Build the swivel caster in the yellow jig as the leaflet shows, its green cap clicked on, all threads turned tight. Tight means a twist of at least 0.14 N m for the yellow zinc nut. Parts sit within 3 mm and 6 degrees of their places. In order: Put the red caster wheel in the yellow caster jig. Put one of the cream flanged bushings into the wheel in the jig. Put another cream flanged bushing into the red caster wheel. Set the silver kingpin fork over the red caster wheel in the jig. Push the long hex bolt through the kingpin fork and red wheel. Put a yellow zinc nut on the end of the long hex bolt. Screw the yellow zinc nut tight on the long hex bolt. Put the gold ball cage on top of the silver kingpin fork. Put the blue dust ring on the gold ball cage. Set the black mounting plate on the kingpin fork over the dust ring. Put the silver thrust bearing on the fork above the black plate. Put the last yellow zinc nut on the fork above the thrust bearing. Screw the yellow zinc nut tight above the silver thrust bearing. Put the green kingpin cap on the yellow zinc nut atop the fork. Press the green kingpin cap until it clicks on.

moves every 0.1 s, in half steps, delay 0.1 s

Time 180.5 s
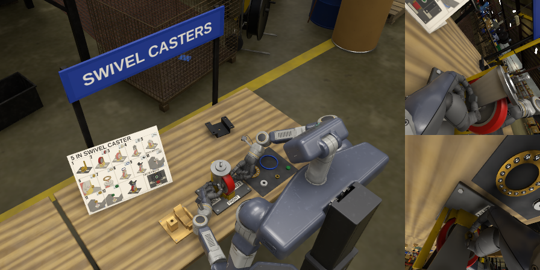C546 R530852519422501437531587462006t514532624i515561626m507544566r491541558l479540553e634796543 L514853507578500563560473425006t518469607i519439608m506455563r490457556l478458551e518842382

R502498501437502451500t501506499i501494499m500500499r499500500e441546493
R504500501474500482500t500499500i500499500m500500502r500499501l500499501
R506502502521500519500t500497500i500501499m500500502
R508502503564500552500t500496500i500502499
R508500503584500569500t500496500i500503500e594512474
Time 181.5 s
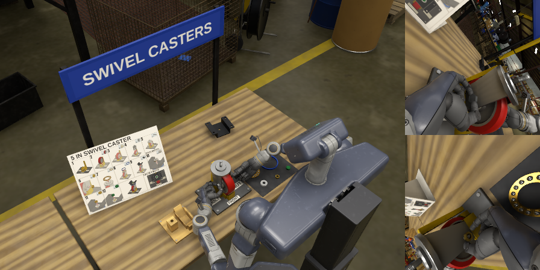C546 R531852520422500437464582544017t515525624i515569625m507543571r490540562l478538556e656817523 L515853507578500563560473425006t518469607i519439608m506455563r490457556l478458551e518842382

R501500498559500549500t500502500m499500503r500500504l500501503
R500502497556500545500t500505500i499495500
R498502496558500543500t500505500
R498502496559500544500t500505500i500495500m500501501
R498498496548500536500t500504500i501494500e448544414
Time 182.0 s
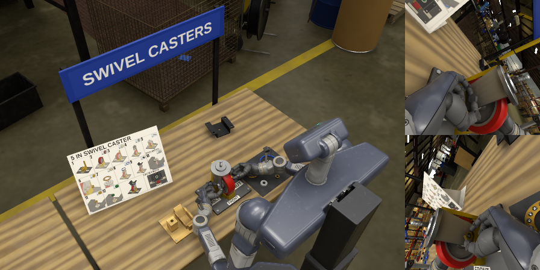C546 R530852519422500438440526576010t515529624i515565626m506543574r490540566l478539559e650841487 L515853507578500563560473425006t518469607i519439608m506455563r490457556l478458551e518842382

R498498496525500520500t500502500i501494500e475514473
R500500497495498497500t500499500i500494500e517486532
R501502498466498471500t500502499i500498499e551456590
R504500498448500459500t501508498i501494498m500500499r500500499l501500499
R504498498442500454500t502514496i502490496m500500497r500500497l501500497e541394661
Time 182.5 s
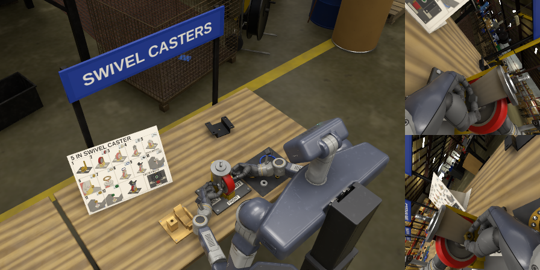C546 R530852519422500437443540571008t514530624i516561626m506544575r490540566l478539559e656834500 L514853507578500563560473425006t518469606i519439608m506455563r490457556l478458551e518842382

R500498500439500452500t502515496i502487496
R499496502438502449500m500500497r500500497
R503496500433502445500m500500497r500500497l501500498
R503498500422502437500m500500497l501501498
R500500500412502430500m500500497r500500497l501501498
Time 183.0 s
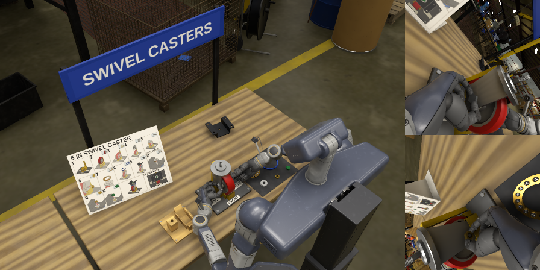C546 R530852519422500437480595526006t514531624i516561626m506544570r490540562l479540555e649801537 L514853507578500563560473425006t518469607i519439608m506455563r490457556l478458551e518842382

R502498501409500428500m500500497r500500497l500500498
R502496501409500428500
R499496502409500428500t503513496m500500497r500501497l500500498e414530508
R502498501427500441500t502507498i501493498m500500499r500500499l500500499e431552493
R504500501462500471500t501500500i500499500m500500501r500500501l500500501
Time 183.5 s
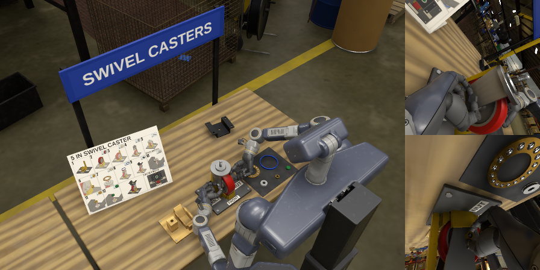C546 R529852519422501437541576450006t514532624i516561626m506544566r490540558l479540552e627800543 L514853507578500563560473425006t518469607i519439608m506455563r490457556l478458551e518842382

R506500502505502506500t500498500i500501500
R508502503550502543500t500497500i500502499
R508502503580500567500t500496500i500503499e588506479
R506500499591498572500t500494500i499507500m500500502r500500502l501500501
R504500498591500572500t501496500i499506500r500500503l500500503
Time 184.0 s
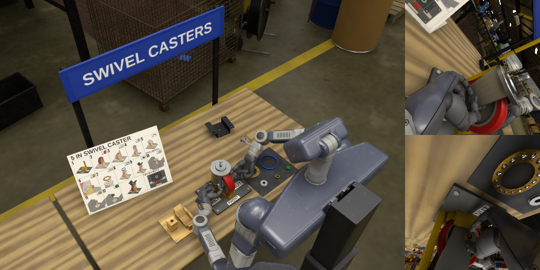C546 R531852519422500437506600494013t514527624i516566625m506544568r490540560l479540554e643803538 L514853507578500563560473425006t518469607i519439608m506455563r490457556l478458551e518842382

R500498500588500572500i499503500m500500502r500500504l500499504e577564429
R500496500583500566500m500500502r500501503l500499504
R500498500570502557500m500500502r500500502l500500502
R501500498560502550500m500500502r500500502l500500502e521594387
R500502497558500546500m500500502
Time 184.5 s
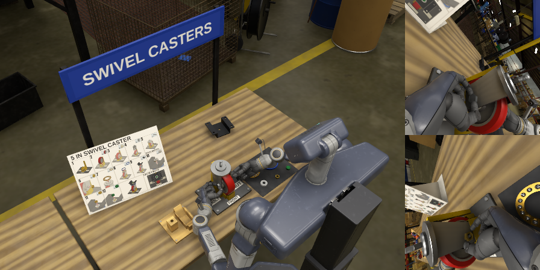C546 R530852519422499438453566559017t514525624i515569625m506544571r491540565l478539559e658825512 L515853507578500563560473425006t518469607i519439608m506455563r490457556l478458551e518842382

R498502496558500543500m500500502
R496500495558500543500m500500502
R496500495553498540500
R498498496533498526500
Rm500500501
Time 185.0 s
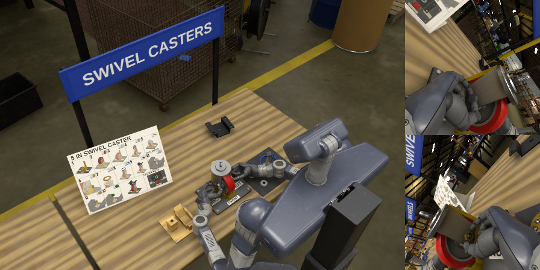C546 R529852519422500438438513577017t514525624i515569625m506544573r491540566l478539560e647843483 L515853507578500563560473425006t518469606i519439608m506455563r490457556l478458551e518842382

R503500500502500501500
hold
Rt500504500i500495500
hold
Ri500495500
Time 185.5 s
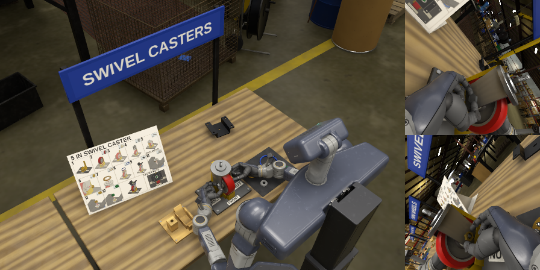C546 R529852519422500438438512578013t515527624i515566626m506544574r491540566l478539560e647843483 L514853507578500563560473425006t518469607i519439608m506455563r490457556l478458551e518842382

Rt500503500i500495500
Rt500503500i500495500
Rt501504500i501494500
Rt500499500i500498500
Rt501504499i501494498m500500499l501500499
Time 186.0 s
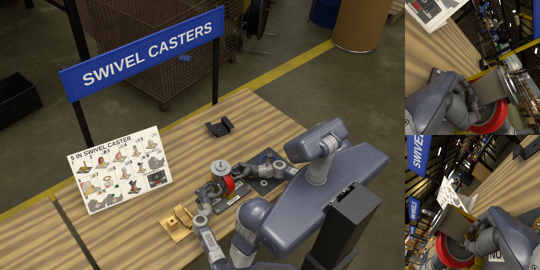C546 R529852519422500438438512578008t515529624i515561626m506544574r491540566l478539560e647843483 L514853507578500563560473425006t518469607i519439608m506455563r490457556l478458551e518842382

Rt501510497i502490496m500500497r500500497l501500497
Rt501514496i502488495
R501500498493500495500i502489496m500500497e513490516
R504500498472500478500m500500497r500500497l501500497e549460576
R504500498452500461500t502513497m500500497 Lt499496498i501508496
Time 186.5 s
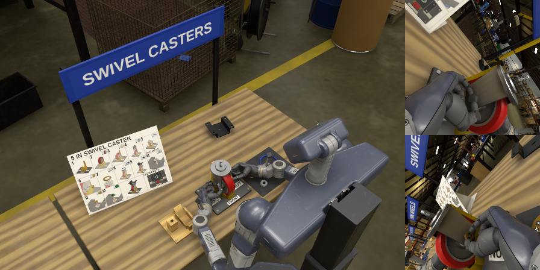C546 R529852519422500437439524576007t514530624i516559625m506544570r491540562l479539556e651840490 L514853507578500563560473425006t518469606i519439608m506455563r490457556l478458551e518842382

R503500500442500454500m500500497r499500497e548400661
R503498500440502453500m500500497r499500497l500500498
R502498501439502452500e485364656
R500498500434502448500i501488496m500500497r500501498l500501498
R500498500425500440500e442394596
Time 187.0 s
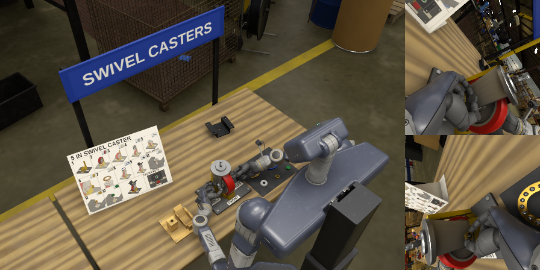C546 R530852519422500438466583543006t515531624i516560625m507544566r490540558l479539553e653807531 L514853507578500563560473425006t518469607i519439608m506455563r490457556l478458551e518842382

R503498500414500432500m500500497r500501498
R503498500409502428500m500501498r500501499l500501499
R500498500409500428500
R499496502410500429500e414516515
R500496500419500435500t502509498i501492498r500501499e427556492
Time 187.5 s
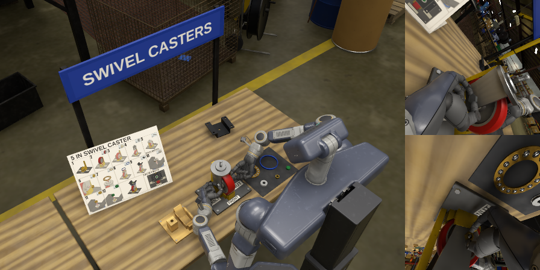C546 R529852519422501438530588463007t514531624i516560625m507545563r490541557l479541552e632796544 L514853507578500563560473425006t518469607i519439608m506455563r490457556l478458551e518842382

R503498500449500461500t501502499i500497499r500500499
R506502502491500496500t500498500i500500499r500499500
R506502502540500533500t500497500i500501499
R508502503575500560500t501496500i500502500
R507500500587500571500t501495500i500505500m500499501r500500501l500500501e595518467
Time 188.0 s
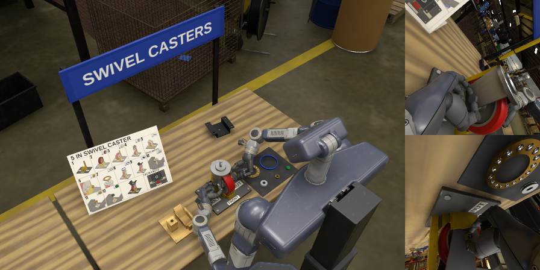C546 R530852520422500438517596479012t514528624i515563625m507545563r490540557l479541552e637803540 L514853507578500563560473425006t517469607i519439608m506455563r490457556l478458551e518842382

R504500498588500572500i500506500m500499505r500500503
R501498498591500572500m500498507r500499504l500498505
R500498500588502570500m500500506r500500506l500499504e566572417
R500498500575502560500m500500506
R501500498563502549500r500500502l500500502
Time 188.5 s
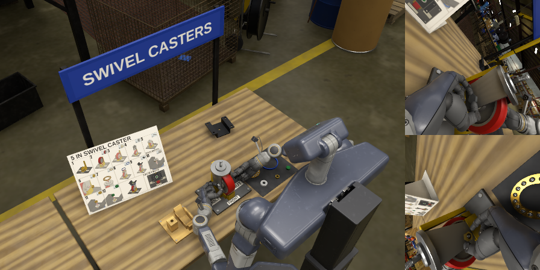C546 R530852519422499438458574553017t515524624i515569625m507544572r491540563l478540556e656819520 L515853507578500563560473425006t517469607i519439608m506455563r490457556l478458551e518842382

R501500498558500546500t501504500i500498500m499500504r499500503l501499504
R500502497559500544500i500497500
R498502496559500544500t500504500
R498500496556500542500t500503500i500497500
R498498496538500529500t500503500i500497500e458530441
